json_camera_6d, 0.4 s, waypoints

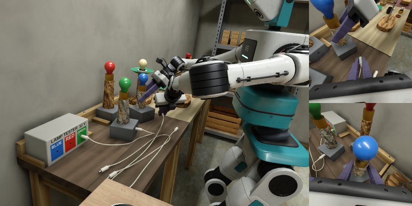R -75 -27 1089, -75 66 4, -28 -37 89, 50. L 38 47 1027, -19 45 87, 96 -11 27, 11. Base. Camera 1239, 10 -93 -35
{"right": {"position": [-0.075, -0.027, 1.089], "rotation": [-0.602, -0.652, -0.461, -0.284, -0.365, 0.887], "gripper": 0.050}, "left": {"position": [0.038, 0.047, 1.027], "rotation": [-0.213, -0.887, 0.410, 0.958, -0.107, 0.267], "gripper": 0.011}, "base": [0.000, 0.000, 0.000]}

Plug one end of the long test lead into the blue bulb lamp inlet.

{"right": {"position": [-0.076, -0.029, 1.094], "rotation": [-0.606, -0.652, -0.456, -0.275, -0.366, 0.889], "gripper": 0.040}, "left": {"position": [0.023, 0.041, 1.029], "rotation": [-0.427, -0.854, 0.297, 0.835, -0.246, 0.492], "gripper": 0.000}, "base": [0.000, 0.000, 0.000]}
